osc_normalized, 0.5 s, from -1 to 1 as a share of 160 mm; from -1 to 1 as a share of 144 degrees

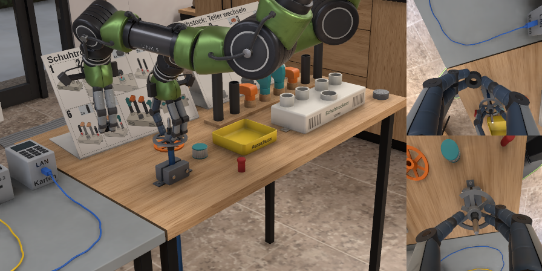R 548 -84 126, -4 3 -100, -84 53 5, 35, tips 0 -27 146, 12 26 147, -12 26 147. L 637 70 206, -5 7 -100, 60 -80 -9, 18, tips 0 19 144, 12 -16 146, -12 -17 146. Base. Camera 90 1125 685, 27 -87 -41, -96 -27 -5

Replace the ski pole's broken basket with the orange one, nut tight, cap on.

[0.002, -0.005, -0.004, 0.000, 0.000, 0.001, 0.93, 0.000, 0.064, 0.000, 0.000, -0.051, 0.000, 0.000, -0.051, 0.000, 0.000, 0.000, 0.000, 0.000, 0.000, 0.000, 0.95, 0.000, 0.000, 0.000, 0.000, 0.000, 0.000, 0.000, 0.000, 0.000, 0.000, 0.000, 0.000]
